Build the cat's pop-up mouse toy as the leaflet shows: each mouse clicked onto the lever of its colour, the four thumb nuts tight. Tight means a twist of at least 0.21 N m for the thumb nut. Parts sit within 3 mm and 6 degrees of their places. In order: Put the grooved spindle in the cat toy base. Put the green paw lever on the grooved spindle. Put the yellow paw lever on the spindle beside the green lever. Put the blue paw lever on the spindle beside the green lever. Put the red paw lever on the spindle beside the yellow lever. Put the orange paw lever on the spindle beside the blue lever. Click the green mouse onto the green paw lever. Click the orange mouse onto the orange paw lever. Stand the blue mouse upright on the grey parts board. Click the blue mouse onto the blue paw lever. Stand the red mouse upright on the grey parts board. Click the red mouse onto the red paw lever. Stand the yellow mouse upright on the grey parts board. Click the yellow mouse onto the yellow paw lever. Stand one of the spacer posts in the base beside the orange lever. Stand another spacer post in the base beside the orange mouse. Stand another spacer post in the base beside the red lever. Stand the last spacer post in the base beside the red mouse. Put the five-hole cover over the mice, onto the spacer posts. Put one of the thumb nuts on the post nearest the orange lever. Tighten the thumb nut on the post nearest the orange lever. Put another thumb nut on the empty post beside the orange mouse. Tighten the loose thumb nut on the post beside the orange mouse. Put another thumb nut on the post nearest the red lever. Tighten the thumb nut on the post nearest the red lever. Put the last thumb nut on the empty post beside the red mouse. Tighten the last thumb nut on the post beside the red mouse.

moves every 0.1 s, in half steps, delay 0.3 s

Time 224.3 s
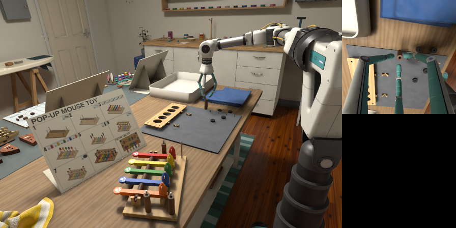C526 R549630574500600500560500420032t500477699i520511699m480511699e633539545

hold
hold
R500496494
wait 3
R502496496
hold
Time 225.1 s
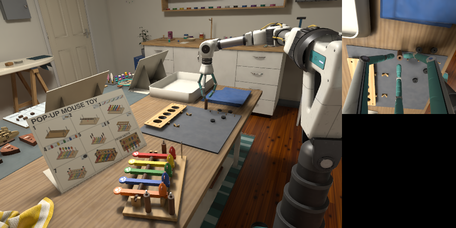C526 R549630574500600500560500420032t500477699i520511699m480511699e633539545

hold
R504514496
R506530496498498500500
R506546496
R504546498t500502500i498499500m502499500
R502534498t500505500i496498500m504498500
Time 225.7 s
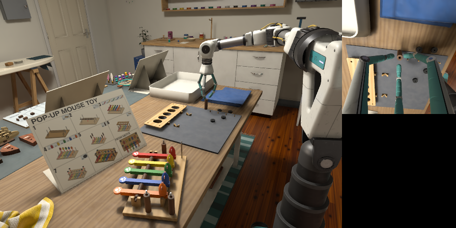C526 R549632573500600500560500420032t500477699i520511699m480511699e632540545

hold
Rt500505500i496498500m504498500
Rt500505500i496498500m504498500
Rt500505500i496498500m504498500
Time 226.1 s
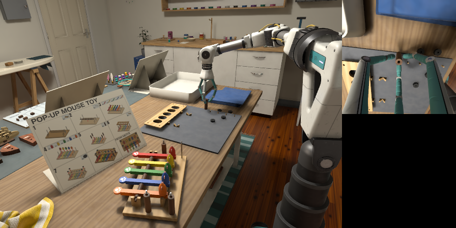C526 R550638573500600499560499420026t500481699i517510699m483510699e631540545

Rt500505500i496498500m504498500
Rt500502499i498498499m502498499
Rt500506497i491494496m509494496
Rt500511495i485491493m515491493
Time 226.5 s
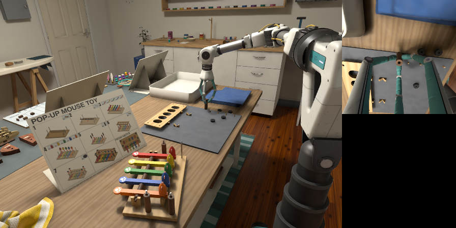C526 R550639573500600499560500420017t500486700i514508700m487508700e631540545

Rt500513495i483491493m517490493
R502482496i484491494
R502458496
R494438474
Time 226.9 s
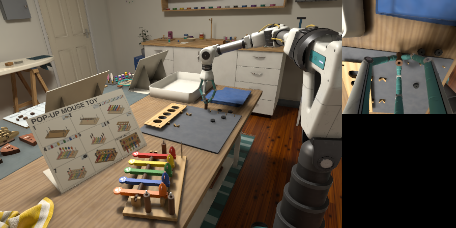C526 R550639573500600499560500420014t500488698i512507699m488507699e631540545

R479434434i484492494
R467444394
R456456367
R454464355
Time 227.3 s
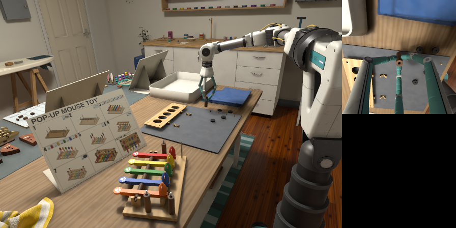C526 R549633571500600499560500420013t500488698i512506699m488507699e632540545

R452470349
R452470347
R452472347e436482505
R450472347e428480503
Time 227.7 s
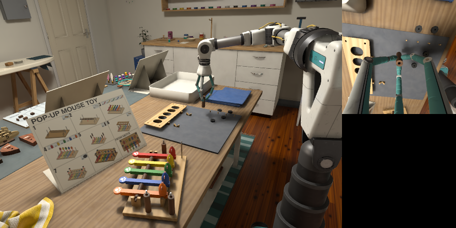C526 R542626551500600500560500420013t500488698i512506699m488507699e631539545

R450472347e418474501
R452474347e410476495
R452472347t500511497i484493494m517490493e404474491
R452472347e392474483
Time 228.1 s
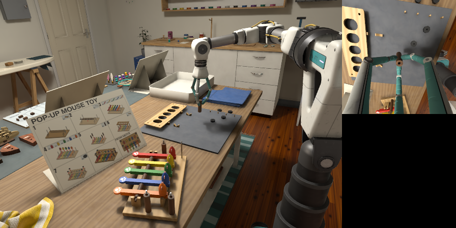C526 R533621526500600500560500420013t500488698i512506699m488507699e621536546

R452472347e390474477
R452472347e384472470
R452472349e379474462
R452472349498500500500e379476454
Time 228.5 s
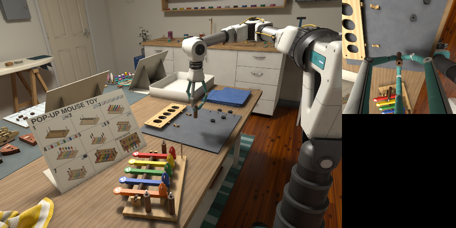C526 R525617501500600500560500420013t500488699i512507698m488507699e604532544

R452472347e377478442
R452474347e379478434
R452476347e381480424
R456488365e397486427
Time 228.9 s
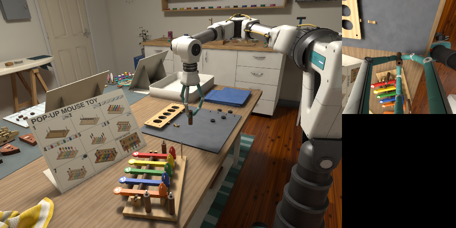C526 R516613476500600500560500420013t500488699i512507698m488507699e582527537

R467502390498500502500
R479510426
R491508460
hold
